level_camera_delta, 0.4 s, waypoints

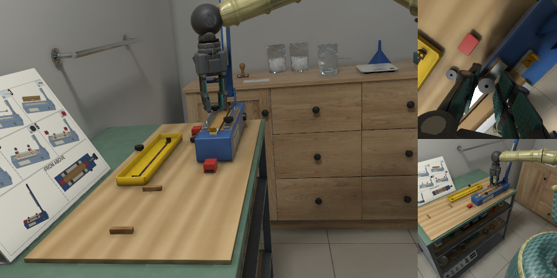R -7 252 1226, 0 100 0, 97 0 22, 31. Base. Camera 353, -3 28 96, 100 10 0

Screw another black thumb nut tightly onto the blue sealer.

R500499500500401500500 B500500500
